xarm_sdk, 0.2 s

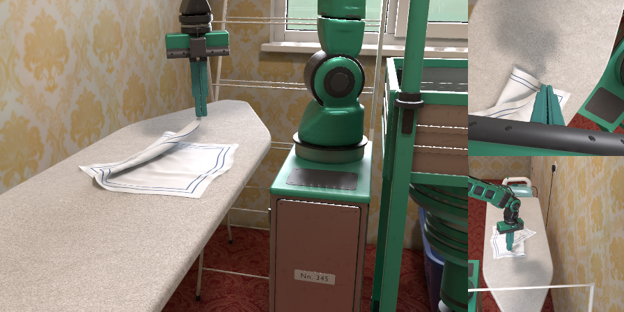R 523 137 915, -3 -3 -100, -93 -37 4, 1. Camera 172 1146 1171, 25 -91 -32, -96 -26 0
arm.set_servo_cartesian([522.6, 136.5, 914.8, 177.5, -0.9, -67.9])
arm.set_gripper_position(5)

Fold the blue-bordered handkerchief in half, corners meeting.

arm.set_servo_cartesian([494.5, 137.5, 898.8, 177.6, -0.4, -58.9])
arm.set_gripper_position(0)
